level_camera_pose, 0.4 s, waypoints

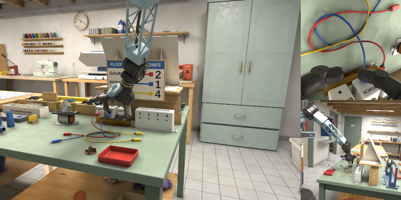R -177 247 850, -42 85 31, -83 -50 25, 21, tips 0 -24 157, 30 123 158, 0 21 160, -30 123 158. Camera 334, 0 20 98, 100 -1 0
R456562463458585531417450525021t500500500i500500500m500500500r500500500

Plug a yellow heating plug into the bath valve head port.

R468563445492598518422482560022i500502499
